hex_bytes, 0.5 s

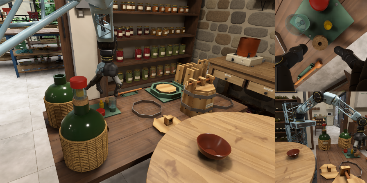R -145 428 857, 0 100 0, -95 0 32, 66, tips 0 -46 176, 30 122 159, 0 43 178, -30 122 159. Base. Camera 517, 2 44 90, 100 -5 0

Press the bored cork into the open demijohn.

7F47D98AD800800800C318008CB7DA8007C582D8006D17BF8007C582D800800800
